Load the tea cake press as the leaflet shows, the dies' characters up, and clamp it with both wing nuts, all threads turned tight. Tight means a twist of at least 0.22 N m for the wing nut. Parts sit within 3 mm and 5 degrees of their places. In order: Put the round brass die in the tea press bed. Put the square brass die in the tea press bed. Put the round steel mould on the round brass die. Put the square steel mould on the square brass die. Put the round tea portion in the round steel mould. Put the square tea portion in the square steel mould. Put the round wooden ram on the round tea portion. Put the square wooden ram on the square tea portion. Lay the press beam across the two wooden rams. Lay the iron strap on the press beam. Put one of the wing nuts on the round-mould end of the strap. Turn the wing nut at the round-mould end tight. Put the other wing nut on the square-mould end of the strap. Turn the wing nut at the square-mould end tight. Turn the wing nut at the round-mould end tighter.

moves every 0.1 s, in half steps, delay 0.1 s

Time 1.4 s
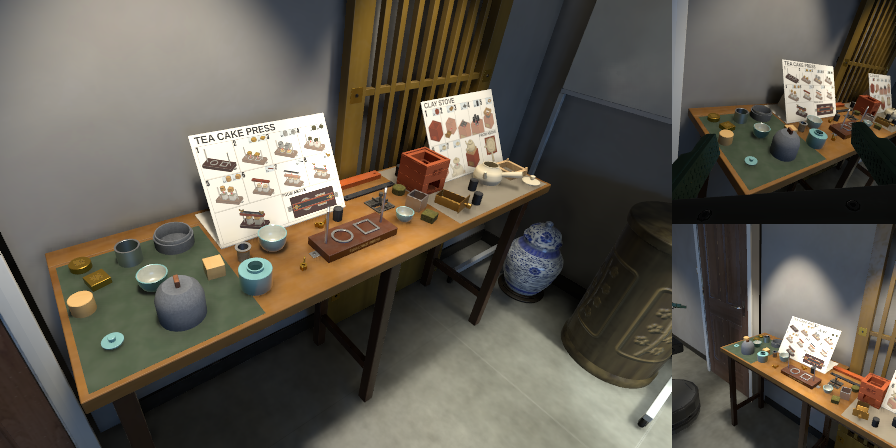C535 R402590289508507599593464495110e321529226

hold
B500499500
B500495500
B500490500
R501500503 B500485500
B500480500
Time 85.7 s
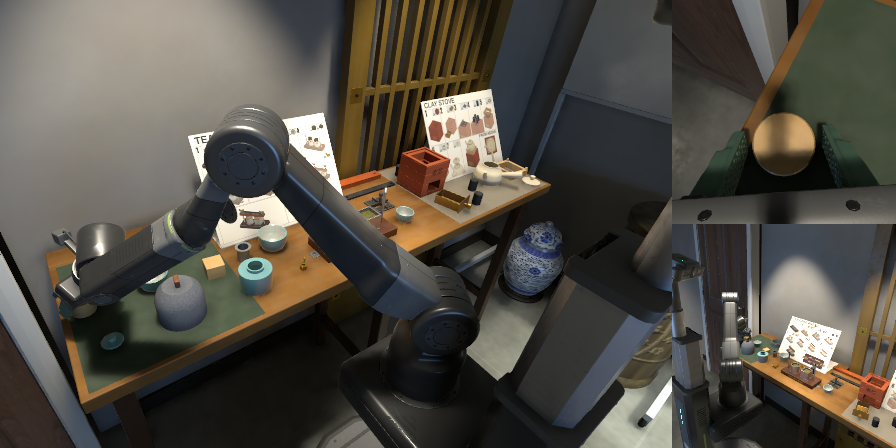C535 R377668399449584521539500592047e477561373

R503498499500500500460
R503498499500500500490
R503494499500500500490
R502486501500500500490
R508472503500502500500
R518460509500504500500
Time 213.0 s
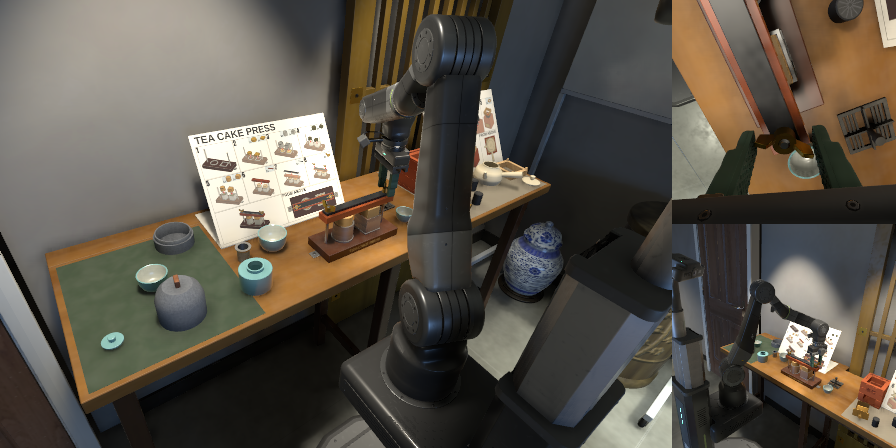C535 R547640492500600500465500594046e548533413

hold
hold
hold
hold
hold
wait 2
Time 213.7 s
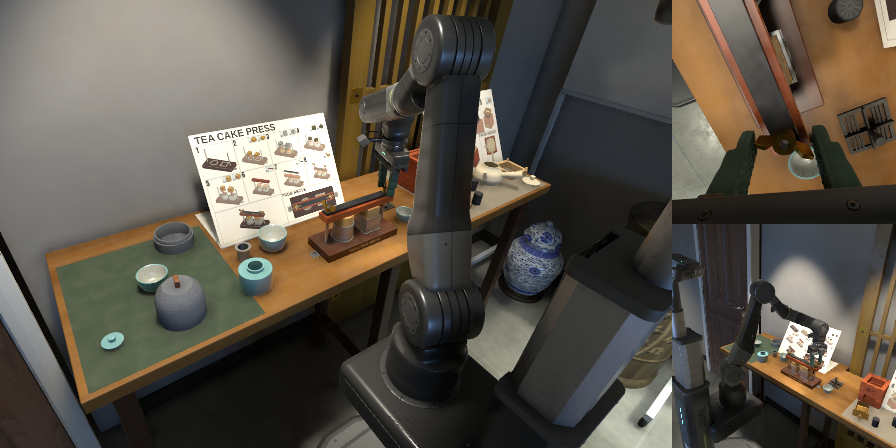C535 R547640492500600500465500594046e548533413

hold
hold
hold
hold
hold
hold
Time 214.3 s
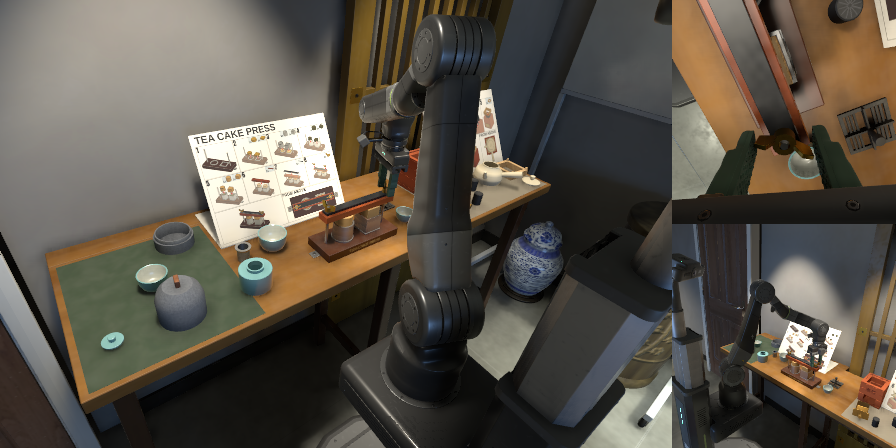C535 R547640492500600500465500594046e548533413

hold
R500492500
R500484500
R499468497500498500500
R495454496500492500500
R486448491500482500500
R478450484500470500494
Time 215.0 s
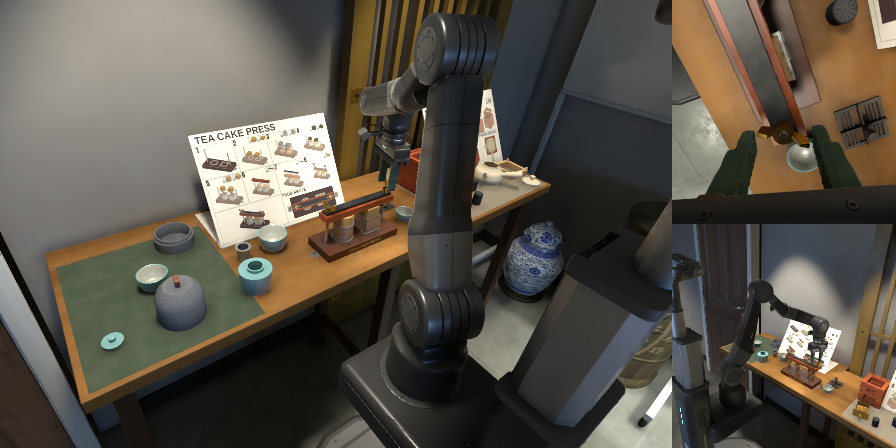C535 R546633492500600500461500592046e549531409

R465462473500458500500
R453476464500448500500
R445492457500440500500
R440502453499436502500
R439508450499436502500
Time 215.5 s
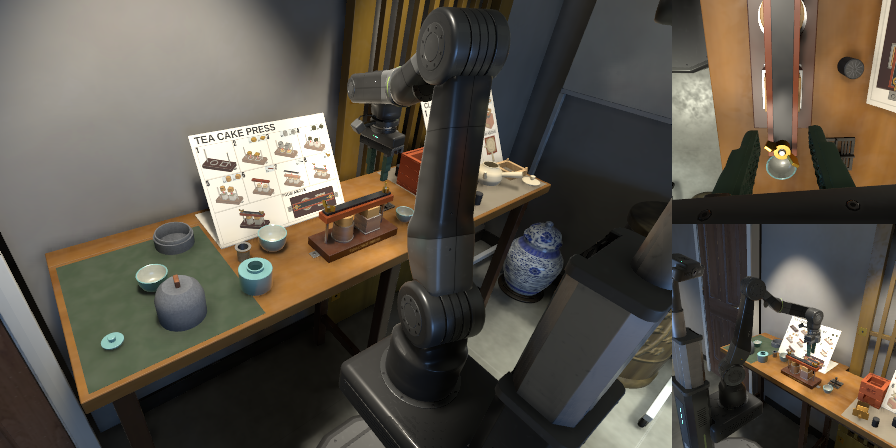C535 R535626484500600500425500566040e548529399

R439510450500436500500
R439510450500436500500
R439510452500436500500
R438508454499436502500
R440510453497438501500
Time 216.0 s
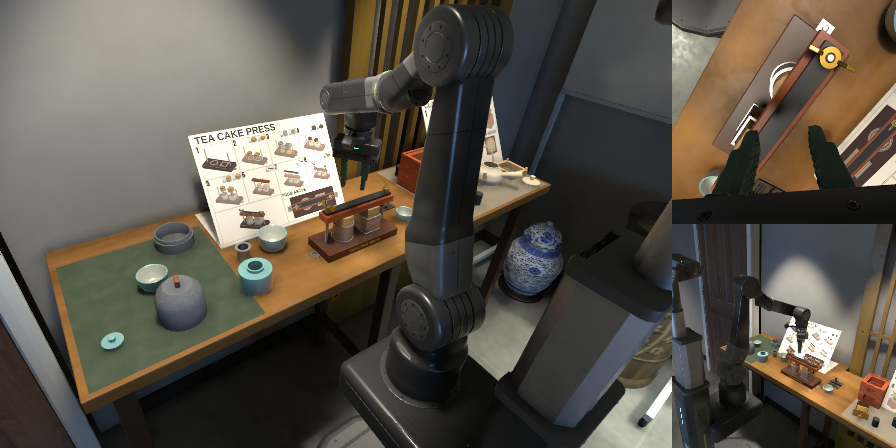C535 R518629471500600500401500512040e546528393

R449508458500446500500
R461506467500458500500
R472504477499470502500
R484504486499482502500
R494508494500492500500
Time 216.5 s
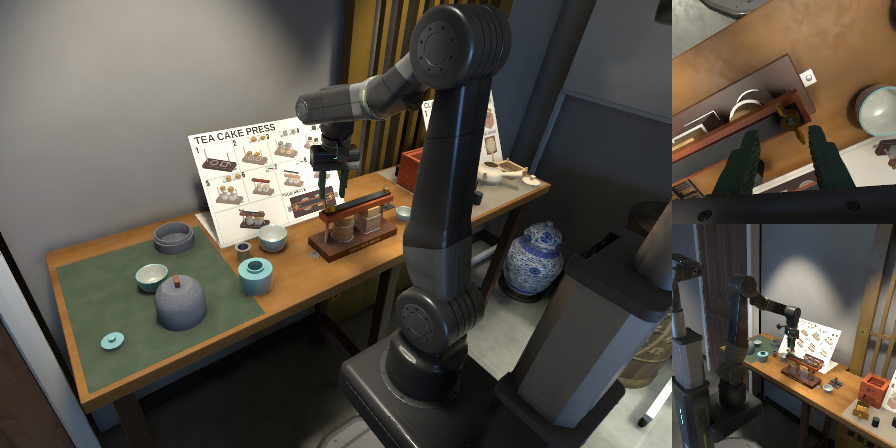C535 R507631462500600500404500472040e544527390

R499516497
R500530500
R500538500
R501534498
R501522498500500500460
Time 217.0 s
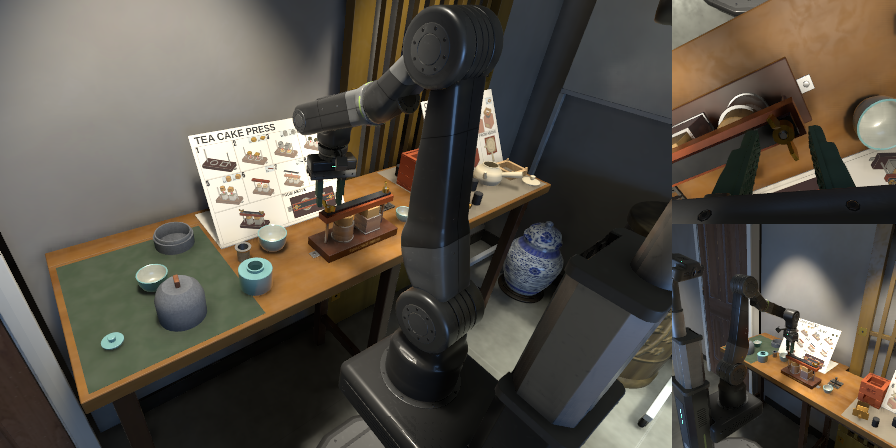C535 R506638462500600500405500470040e541528394

R501510498
hold
hold
hold
hold
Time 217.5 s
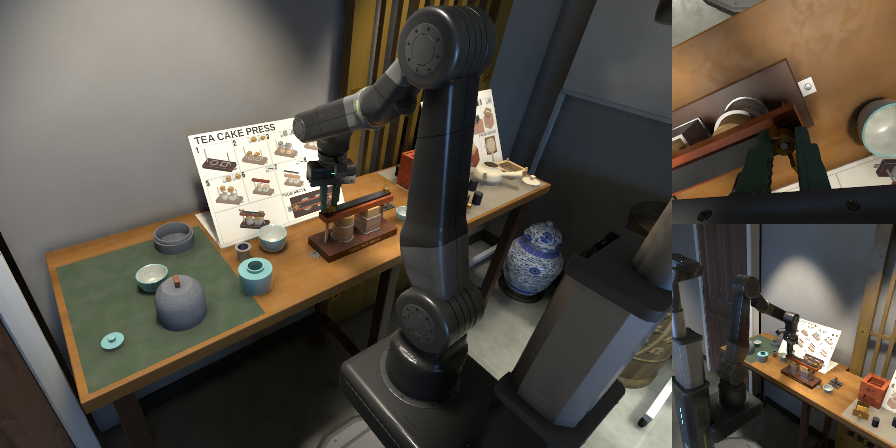C535 R507640462500600500405500470017e541528394

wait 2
R498500499499544502500
R498500499499588502500
R499500497500608500500
R499500497500604500500
R499500497500568500500
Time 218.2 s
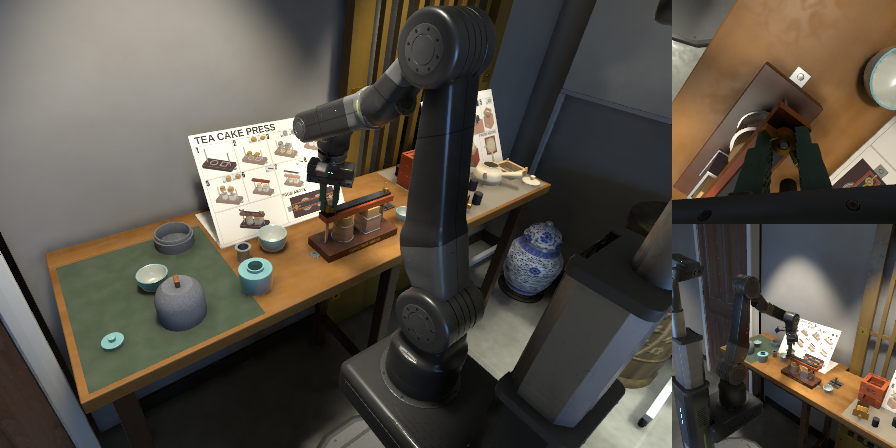C535 R507640462500600500406500534019e541528394

R499500497500530500500
hold
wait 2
R499500497502506501521
hold
hold
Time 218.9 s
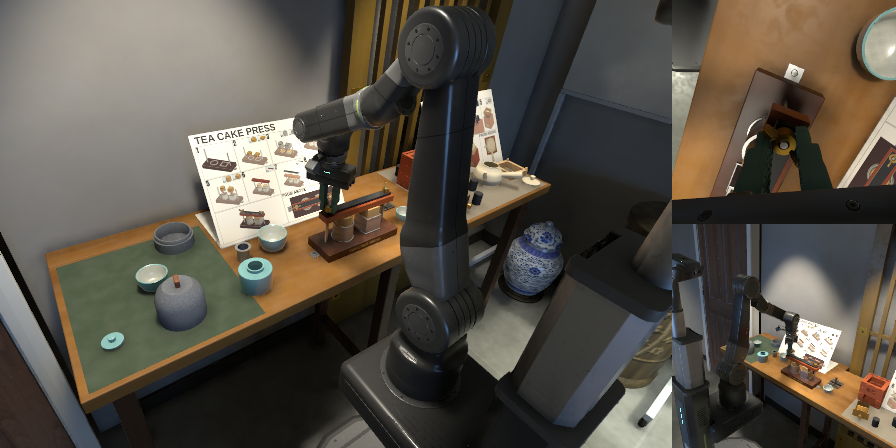C535 R507640462500600500410500543019e541528394

hold
hold
hold
R502496501
R502488501
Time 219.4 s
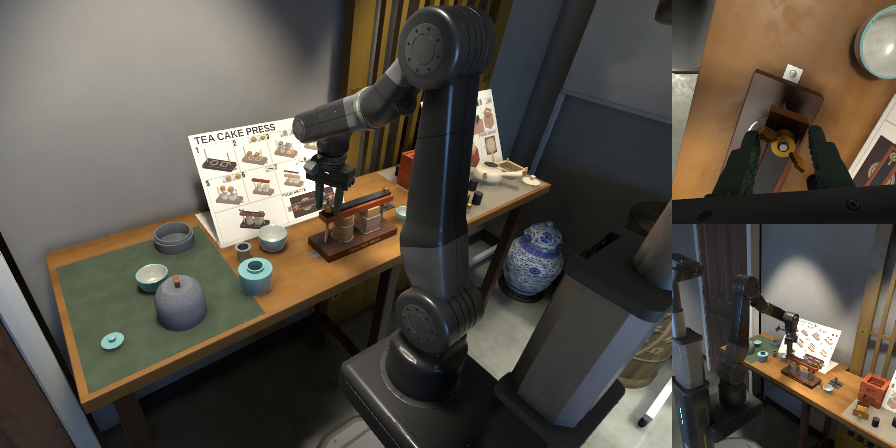C535 R506640462500600500411500545040e541528394

R501478498
R501460498501500503500
R500444500505500504500
R499436502512500507500
R496436505521500512500
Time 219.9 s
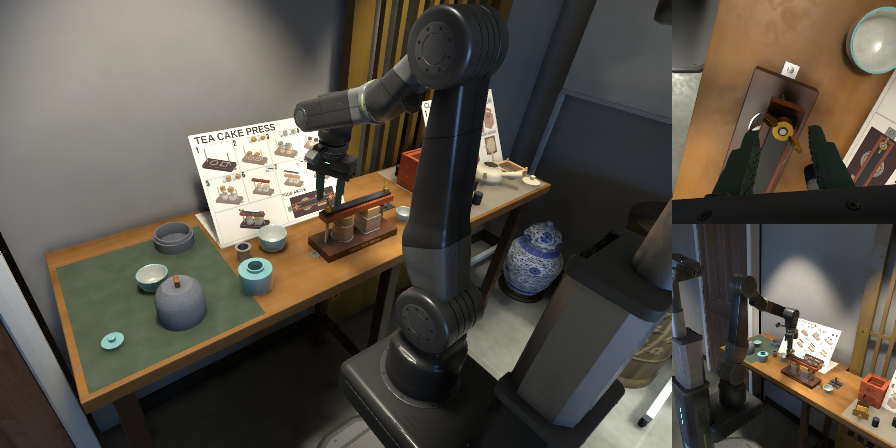C535 R506630462498600503411497546040e546527387

R496436505526500516500
R497438508530500517500
R497442508530500517500
R498446506526500516500
R497458503519500511500
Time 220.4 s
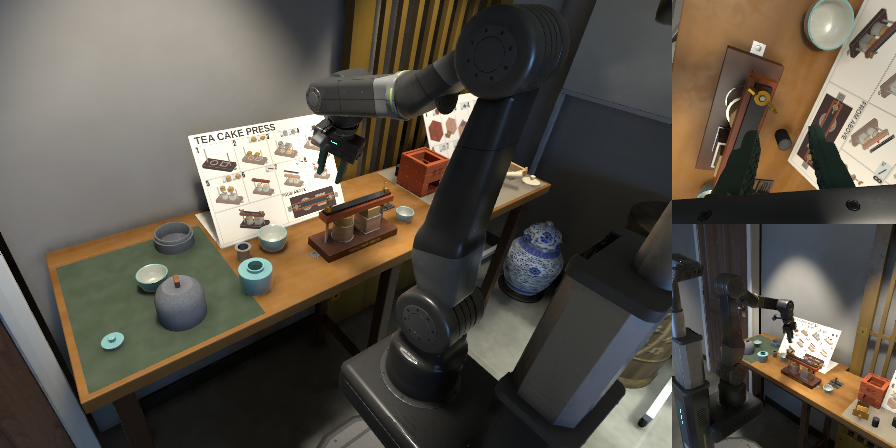C535 R505614464484595527413473542040e559525372

R497472503514500507500
hold
hold
R500500500
hold
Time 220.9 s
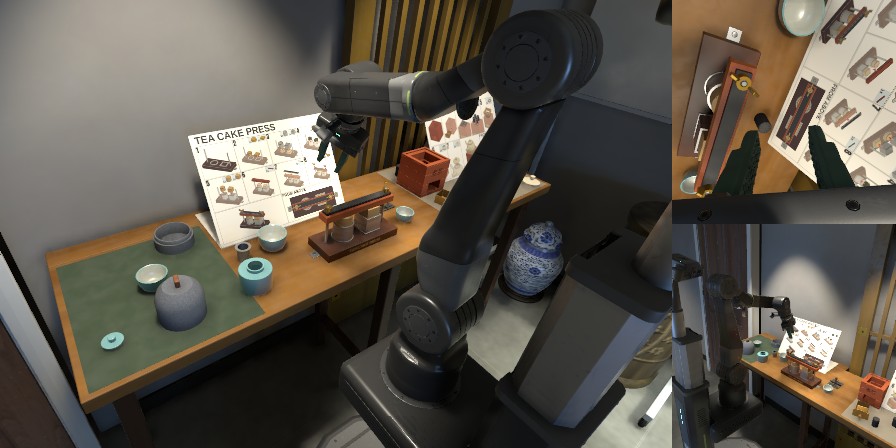C535 R505609465480591535415466539040e562525369

hold
hold
R502500501
hold
hold
R500500500
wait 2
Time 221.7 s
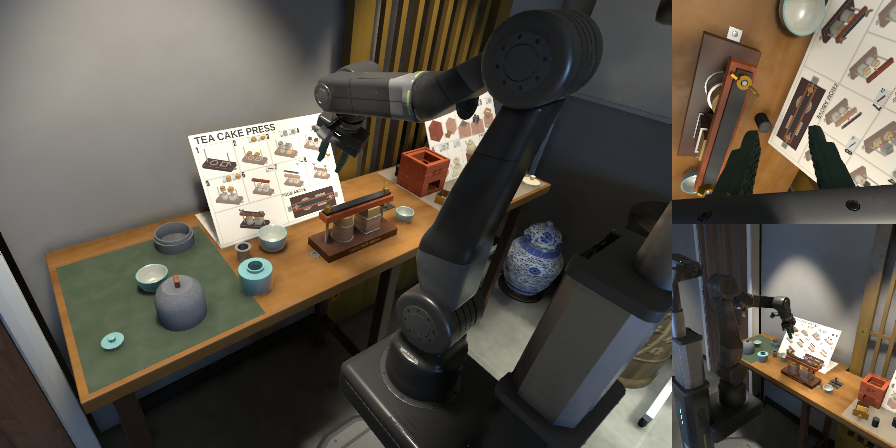C535 R505609465480591535415466539040e562525369

hold
hold
hold
hold
hold
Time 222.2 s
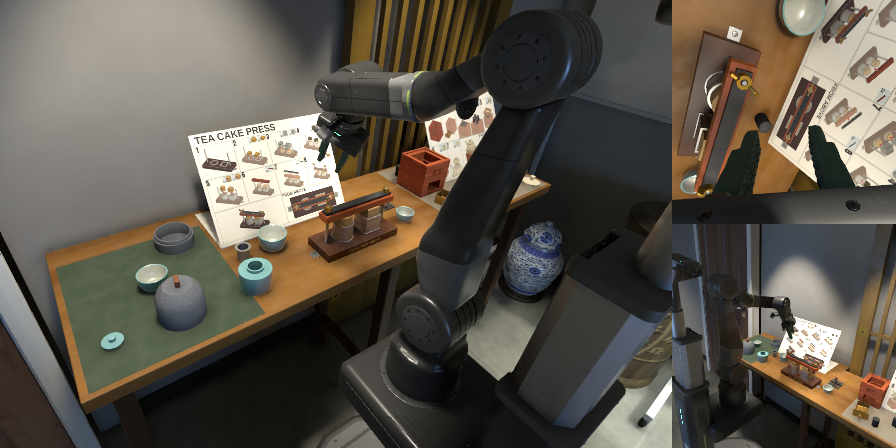C535 R505609465480591535415466539040e562525369

done
